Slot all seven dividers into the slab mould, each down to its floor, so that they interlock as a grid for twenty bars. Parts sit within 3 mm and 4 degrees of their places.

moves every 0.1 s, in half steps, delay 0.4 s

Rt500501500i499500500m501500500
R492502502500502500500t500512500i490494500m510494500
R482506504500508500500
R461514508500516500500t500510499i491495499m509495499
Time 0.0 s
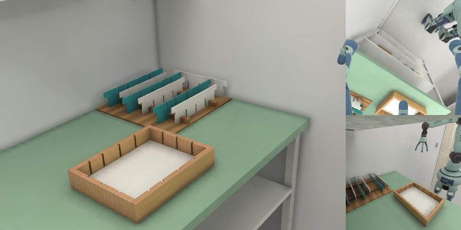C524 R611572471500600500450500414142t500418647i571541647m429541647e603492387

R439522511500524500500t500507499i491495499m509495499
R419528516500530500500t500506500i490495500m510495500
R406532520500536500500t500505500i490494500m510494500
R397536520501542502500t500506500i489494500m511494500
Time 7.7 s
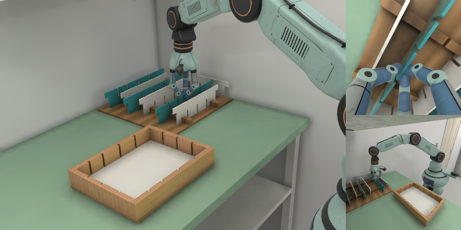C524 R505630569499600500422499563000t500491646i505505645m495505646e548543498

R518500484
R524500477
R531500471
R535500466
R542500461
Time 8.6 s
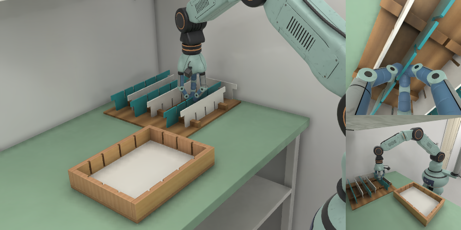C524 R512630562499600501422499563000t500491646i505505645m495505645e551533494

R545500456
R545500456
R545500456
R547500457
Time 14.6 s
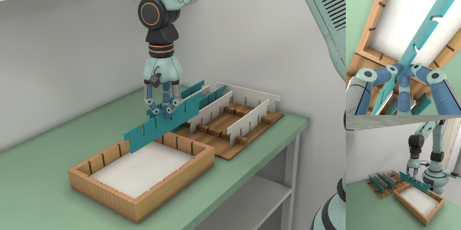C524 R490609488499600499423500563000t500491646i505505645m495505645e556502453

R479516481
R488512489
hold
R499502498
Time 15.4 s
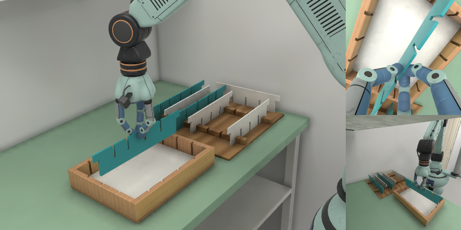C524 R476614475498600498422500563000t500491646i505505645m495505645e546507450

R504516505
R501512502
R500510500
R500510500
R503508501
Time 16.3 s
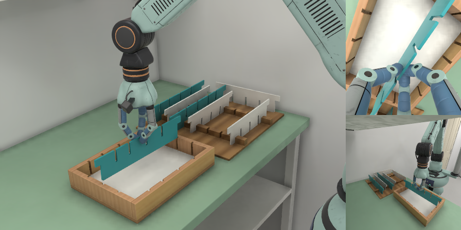C524 R476618476497600496422501563000t500491646i505505645m495505645e545508452

R499510498
R499516498502500499500
R499520498
R499524498
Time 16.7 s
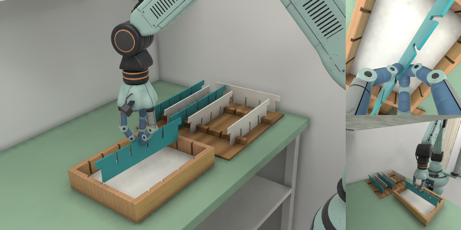C524 R477620476499600497423501564000t500491646i505505645m495505645e544509452

R500526500
R500524500
R500518500
R500510500
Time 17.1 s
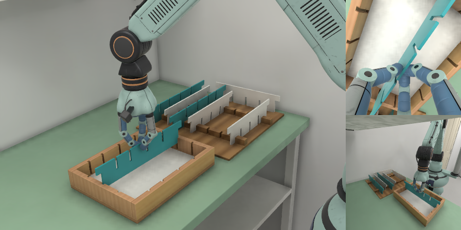C524 R476623476500600499423501564000t500491646i505505645m495505645e542510452

R500506500
hold
hold
Rt500521487i475484479m525484479
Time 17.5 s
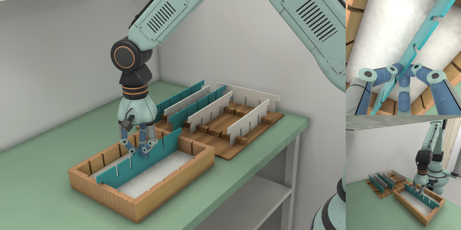C524 R476628476500600499423501564000t500491646i505505645m495505645e540512453

Rt500508496i491494494m509494494
Rt500499500i501500500m499500500
R500500500t500497500i503501500m497501500
Rt500496500i504502500m496502500
Rt500487500i511506500m488506500
Rt500487500i514506500m486506500
Rt500493500i510504501m490504501
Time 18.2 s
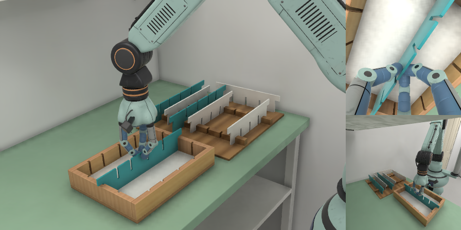C524 R476629476500600499423501564002t500490646i506506646m494506646e540512453

hold
hold
R500498500
R500490500
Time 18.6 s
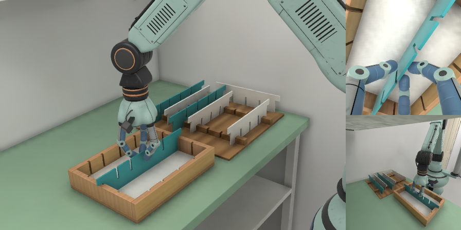C524 R476629476500600499423501564023t500478647i515510646m485510646e539512453

R500482500
R501470502
R500460506
R505460522
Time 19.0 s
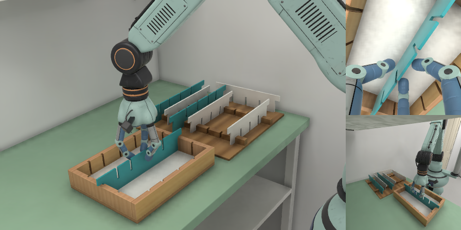C524 R476629476500600499423501564030t500477647i520512647m480512647e540512453

R510466543
R514478569503498501500
R517488587503498503500
R522494600503500503500
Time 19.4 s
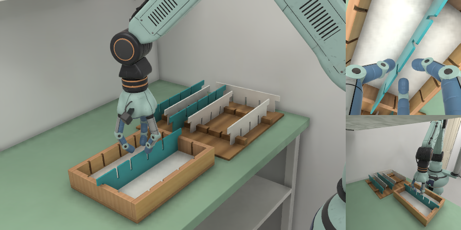C524 R476622477500600499423500564030t500477647i520512647m480512647e542510452

R522498608503500503500
R522500608
R523500610505498503500
R524500612
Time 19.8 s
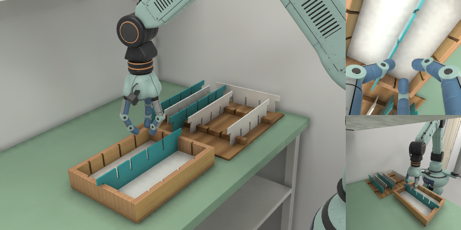C524 R479617491499600500422499563030t500477647i520512647m480512647e545509456

R525500610505500503500
R524500608505500503500
R522498608503500503500
R523500610503500503500
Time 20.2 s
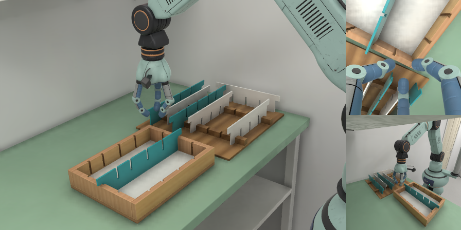C524 R485617515496600502422496563030t500477647i520512647m480512647e546513466

R522502606505498503500
R521508596505498503500
R519516584503500503500
R515520565503500503500
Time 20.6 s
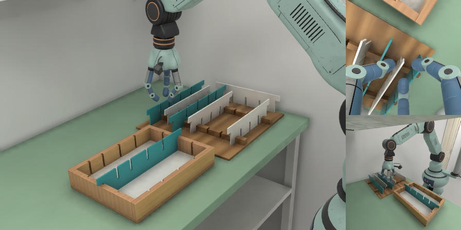C524 R490616539494600503422493562030t500477647i520512647m480512647e547520477

R509520548
R505516530
R504512518
R502506508
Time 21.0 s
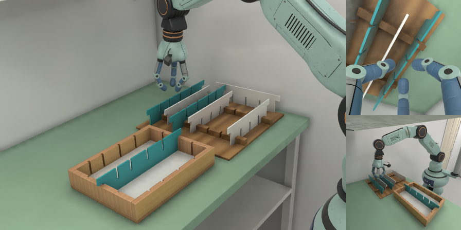C524 R495618560492600505422491561030t500477647i520512647m480512647e547531489

hold
hold
hold
R499518503t500505500i495497500m505497500
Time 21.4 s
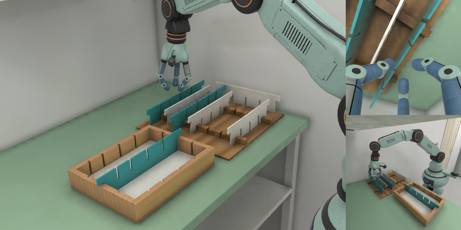C524 R497622568492599506422490561030t500477647i520512647m480512647e547537494

R499534504499500498500
R501536504t500505500i495497500m505497500
R501530502t500505500i495497500m505497500
R500518500t500505500i495497500m505497500
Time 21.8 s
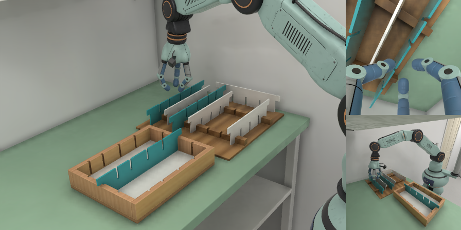C524 R497622568492599507422489561030t500477647i520512647m480512647e547537494

R500510500t500505500i495497500m505497500
R500506500t500505500i495497499m505497499
Rt500505500i495497499m505497499
Rt500501500i495497500m505497500
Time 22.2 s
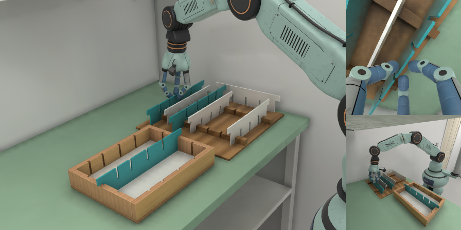C524 R497629569492600506422490561016t500484647i514508647m486508647e546541496

Ri495497500m500499500
Rt500502499i497497499m501499499
Rt500514493i487491490m513491490
Rt500524486i476485479m526484479
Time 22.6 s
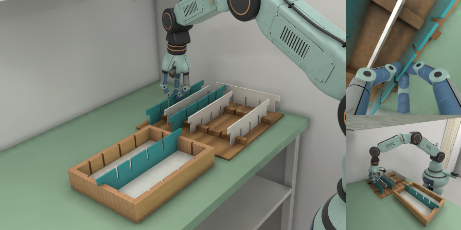C524 R497630569492600506422490561006t500489647i509506647m491506647e546542496

R500498500t500531479i469480469m533480469
R500492500i469481469
R500482500t500528480
R500468500m531481471
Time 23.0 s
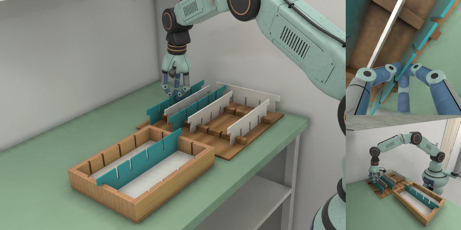C524 R497630569492600506422490561001t500489647i505504646m493504646e546542496

R500456500
R499446496
R496442489
R490444474497500499500
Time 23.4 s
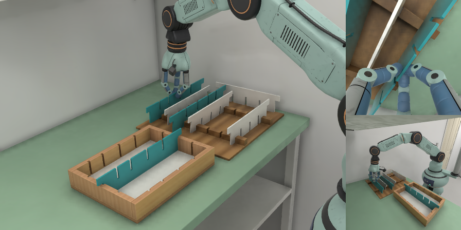C524 R497628569493600506422490561000t500491646i504504646m495504645e546541496

R484454457
R477464436
R472476419497502499500
R468486407497502497500
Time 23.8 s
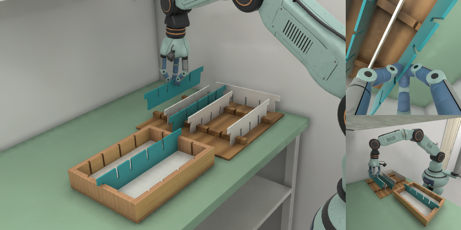C524 R496616567492600506422490561000t500491646i504504646m495504645e547536493

R466494406497500497500
R465498404495500497500
R467498404
R467498404496500499500
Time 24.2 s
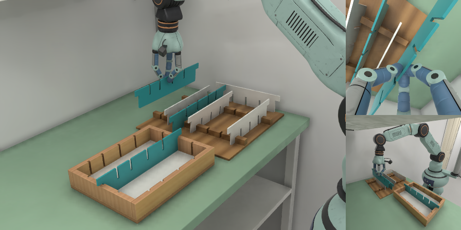C524 R491609552493600505422492562000t500491646i504504646m495504645e547527485

R465500404
R465500404495500497500
R467498404
R467498404497500499500
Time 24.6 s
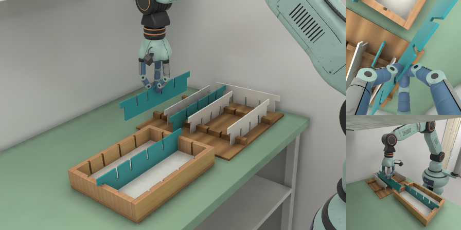C524 R483609531495600503422494562000t500491646i504504646m495504645e545519474

R467500404496500499500
R467502410
R469504417497500499500
R476506432497500497500
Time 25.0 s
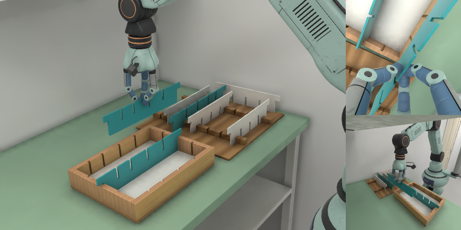C524 R475609509496600501422496562000t500491646i504504646m495504645e544514465

R482506449
R490506468
R494504481498500501500
R498502492
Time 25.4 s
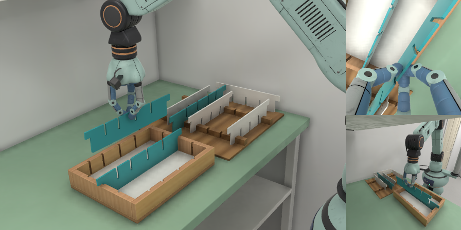C524 R468609490497600499422498563000t500491646i504504646m495504645e542512457

hold
hold
hold
R500510500
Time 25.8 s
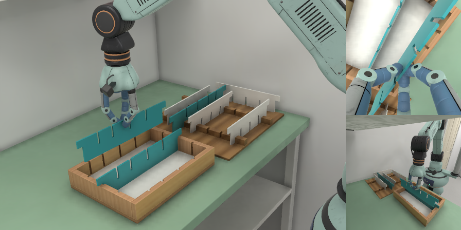C524 R466611484498600498422500563000t500491646i504504646m495504645e540513454

R500522500
R501526502
R503524501
R502518499
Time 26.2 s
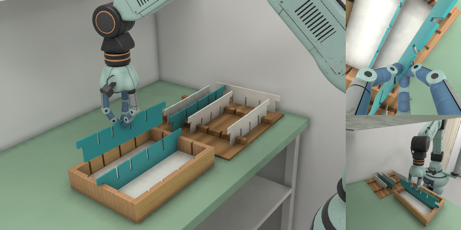C524 R466611484498600498422499563000t500491646i504504646m495504645e540513454

R500512500
R500512500
R500512500
R501508502
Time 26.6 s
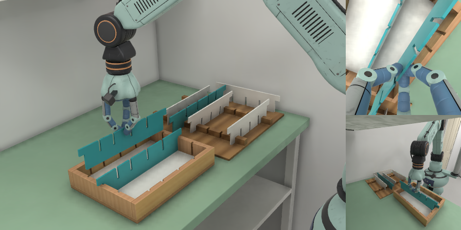C524 R466616484498600498422500563000t500491646i504504646m495504645e538514455

R503504503
R503504501501500497500
R499506498503500497500
R497508497
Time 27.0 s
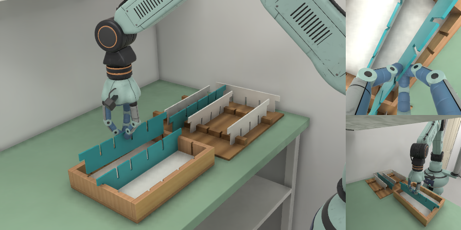C524 R466619484498600498422500563000t500491646i504504646m495504645e537515456

R497512497502500499500
R499516498
R500520500
R500524500
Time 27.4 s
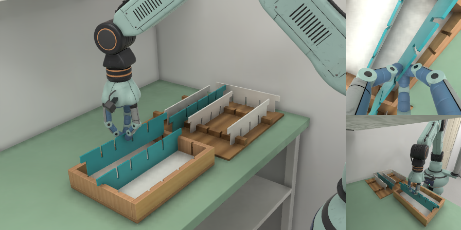C524 R466620484499600499422500563000t500491646i504504646m495504645e537516456

R500526500
R500522500
R500518500
R500512500
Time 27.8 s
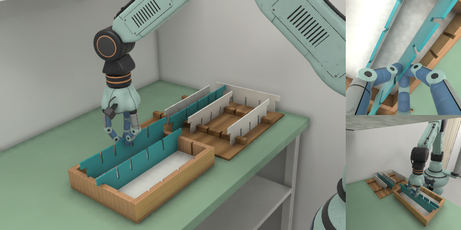C524 R466624484499600500422500563000t500491646i504504646m495504645e535517456

R500506500
hold
hold
Rt500515492i483489487m517489488
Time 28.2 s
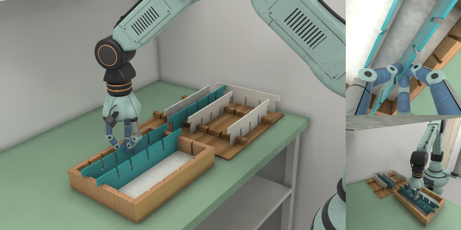C524 R466629484499600500422500563000t500491646i504504646m495504645e533519456

R500498500t500499500i499500500m501500500
R500488500t500498500i502501500m498501500
R500478500t500496500i503502500m497502500
R501466504t500491499i510505499m491504499
R505460509t500487499i512506500m489505500
R516460522t500492500
